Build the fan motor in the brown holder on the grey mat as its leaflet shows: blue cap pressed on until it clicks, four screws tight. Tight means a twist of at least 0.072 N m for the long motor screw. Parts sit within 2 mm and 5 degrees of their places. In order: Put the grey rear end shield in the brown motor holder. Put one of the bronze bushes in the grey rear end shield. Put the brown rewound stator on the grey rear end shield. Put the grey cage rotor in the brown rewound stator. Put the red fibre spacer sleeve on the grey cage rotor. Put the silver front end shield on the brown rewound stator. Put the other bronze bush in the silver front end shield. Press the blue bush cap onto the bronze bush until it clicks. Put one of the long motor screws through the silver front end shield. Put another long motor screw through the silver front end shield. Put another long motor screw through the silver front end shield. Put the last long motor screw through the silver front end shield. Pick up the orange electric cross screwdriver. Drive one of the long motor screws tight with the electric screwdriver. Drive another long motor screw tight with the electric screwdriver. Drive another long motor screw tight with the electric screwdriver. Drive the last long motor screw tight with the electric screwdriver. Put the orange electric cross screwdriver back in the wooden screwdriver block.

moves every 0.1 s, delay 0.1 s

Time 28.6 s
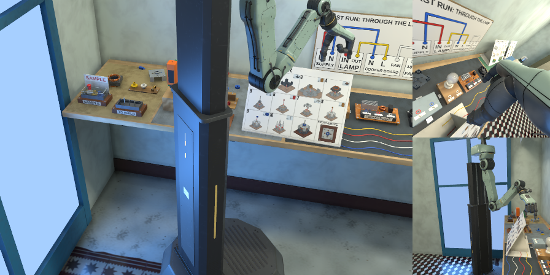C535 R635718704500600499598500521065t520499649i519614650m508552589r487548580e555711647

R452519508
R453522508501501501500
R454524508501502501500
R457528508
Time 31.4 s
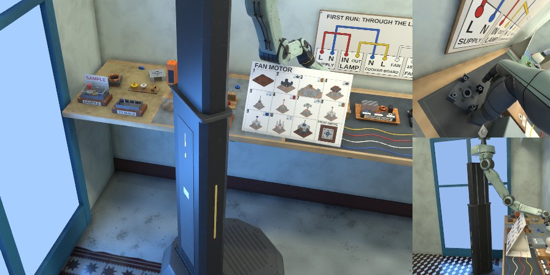C535 R636787756501600500599499513065t520499649i519614650m508552589r487548580e566699678

R500507500
hold
hold
Rt499501500
Rt499505500i500497500
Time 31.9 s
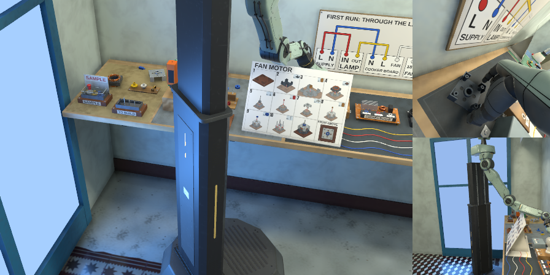C535 R636789756501600500599499514065t520499649i519614650m508552589r487548580e567698679

Rt500505500i500496500
Rt500505500
Rt500505500i500497500
Rt500505500i500497500
Rt500505500i500497500
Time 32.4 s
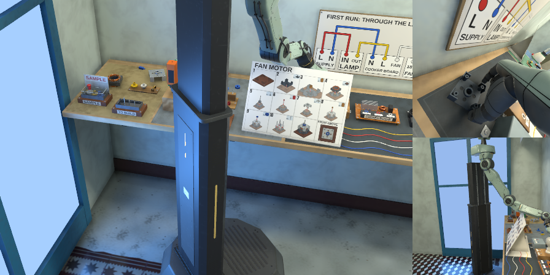C535 R636789756501600500599499514056t519506649i519609650m508552589r487548580e566698679

Rt500505500i500497500
Rt500504500i500497500
Rt500499500i500497500
Rt501508500i501493500m500500499r500500499
Rt501521499i501481500m500500496r500500497
Rt502532496i503471498r500500496
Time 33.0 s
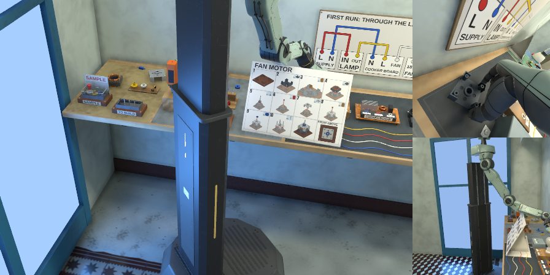C535 R636789756501600500599499514050t519510649i520605650m508552589r487548579e566698679

Rt502531496i503470498m500500496
Rt502532495i503468496m500500496r500500497
Rm500500496r500500497
Rm500500496r500500497
